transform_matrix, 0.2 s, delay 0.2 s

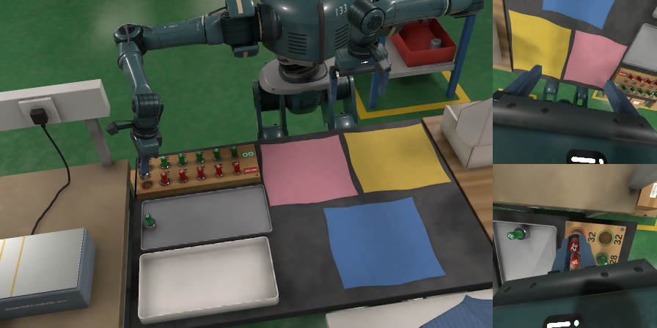R 336 -551 100, 7 -26 -96, -96 -28 1, 16. L 416 22 315, 0 0 -100, 0 -100 0, 110. Base. Camera 1358 -334 1097, -70 5 -72, 15 99 -7
right matrix: 0.273 -0.959 0.071 0.336 -0.922 -0.282 -0.264 -0.551 0.273 0.007 -0.962 0.100; gripper: 0.016
left matrix: 1.000 0.000 0.000 0.416 0.000 -1.000 -0.001 0.022 0.000 0.001 -1.000 0.315; gripper: 0.110
base: 0.000 0.000 0.000

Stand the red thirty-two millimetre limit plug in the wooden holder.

right matrix: 0.273 -0.959 0.071 0.335 -0.922 -0.282 -0.267 -0.553 0.276 0.008 -0.961 0.073; gripper: 0.010
left matrix: 1.000 0.000 0.000 0.416 0.000 -1.000 0.000 0.023 0.000 0.000 -1.000 0.314
